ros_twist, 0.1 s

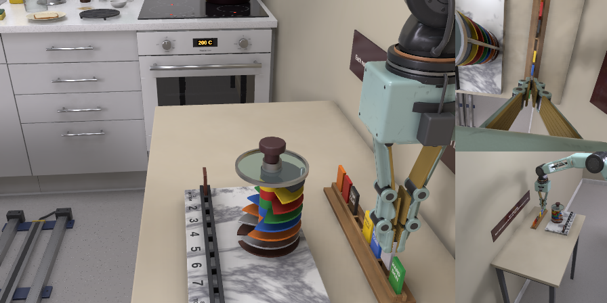R 1030 -263 962, 0 0 -100, 100 5 0, 4. Base. Camera 779 -788 1377, 3 88 -47, 100 -4 0

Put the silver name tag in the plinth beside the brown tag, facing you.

twist: {linear: {x: -0.031, y: 0.012, z: 0.214}, angular: {x: 0.00, y: 0.00, z: 0.00}}
gripper: {position: 0.000}
cmd_vel: {linear: {x: 0.000, y: 0.000}, angular: {z: 0.00}}
